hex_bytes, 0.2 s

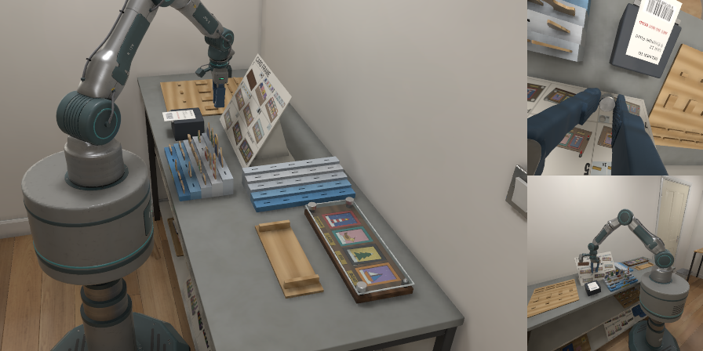R -141 830 1877, -4 99 14, -23 -15 96, 24. Base. Camera 974, 2 52 85, 100 -3 0

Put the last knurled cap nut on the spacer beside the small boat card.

800800800800800800C5D87E4F67FF
